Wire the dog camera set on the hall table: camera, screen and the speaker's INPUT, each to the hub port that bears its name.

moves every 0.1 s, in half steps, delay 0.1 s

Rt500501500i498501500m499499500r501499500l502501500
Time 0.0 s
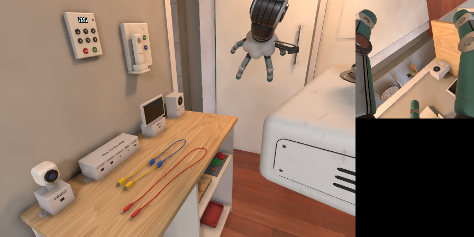C523 R565532441520558579402516513158t500410647i585472647m553573647r447573647l415472647e566412337

Rt500506501i493503502m495494502r505494502l507503502
Rt500529507i477508506m486480506r514480506l523508506
Rt500530506i477507505m486480505r514480505l523507505
Rt500526504i477507504m486480504r514480504l523507504
Rt500515500i480506501m488483501r514480501l520506501
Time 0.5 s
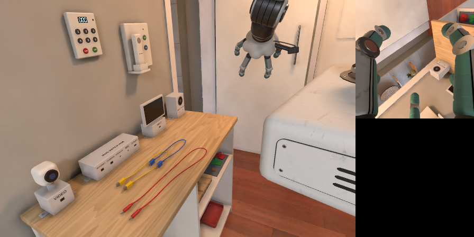C523 R565532441520558579402516513118t500437653i565479652m540556652r460556652l435479652e566412337

Rt500511498i484505499m490487499r514480499l516505499
Rt500510498i488504499m492490499r514481498l512504499
Rt500512496i491503498m494492498r514481496l509503498
Rt500511495i492503497m495493497r514482494l508503497
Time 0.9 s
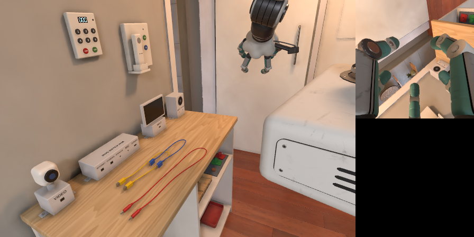C523 R565532441520558579402516513078t500451651i547485651m529540651r475534651l453485651e566412337

Rt500508496i493502497m496494497r513482493l507502497
Ri494502497m496495497r513483491l506502497
Ri496501497m498496497r512483489l504501497
Rt500502500i499500498m500499498r511484488l501500498
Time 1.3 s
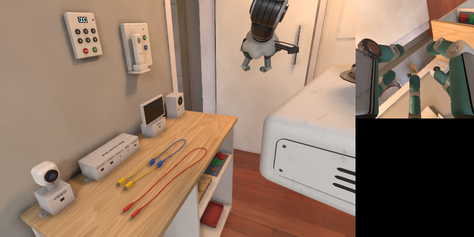C523 R565532441520558579402516513045t500461647i538488648m523533648r493510641l462488648e566412337

Rt500516503i491503502m492489500r511485487l513504500
Ri491503502r510486485l511504500
Rt500518500i491503502r509488484l512504500
Rt500514497i490504501m495493499r508489483l508503499
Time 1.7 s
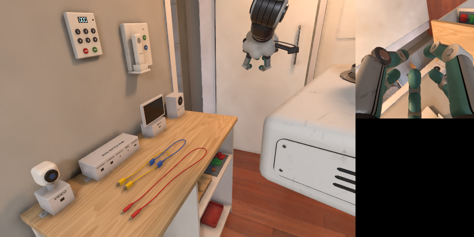C523 R565532441520558579402516513025t500474650i532490649m518525648r503495627l471490647e566412337

Ri489504499r507490482
Ri487504498r506492482
Ri488504497r504495485
Rr502497488
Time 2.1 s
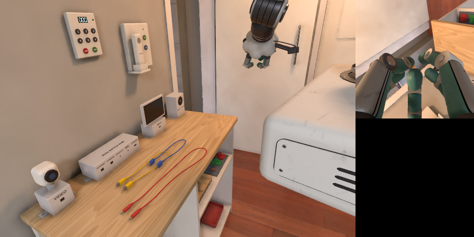C523 R565532441520558579402516513023t500486647i520494648m514520647r512484607l477493647e566412337

Rr501499491
Rr500500492
hold
hold
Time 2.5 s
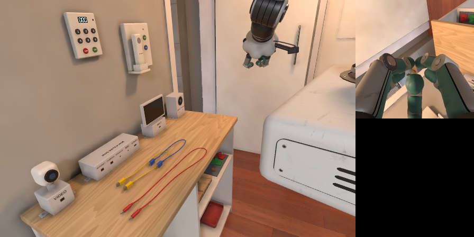C523 R565532441520558579402516513024t500486646i514496647m514520647r513483595l477493647e566412337

R498502500497506512500
R494504500494512523500
R491506502494518533500
R489508501492524541500
